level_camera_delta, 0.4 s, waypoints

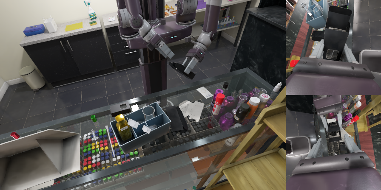R 81 441 720, 64 74 -22, 23 -45 -86, 68. L 165 529 691, -61 61 -51, -23 48 85, 55. Base. Camera 682, -8 70 71, 99 11 0

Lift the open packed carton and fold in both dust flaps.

R498501498500500500500 L499500499500500500496
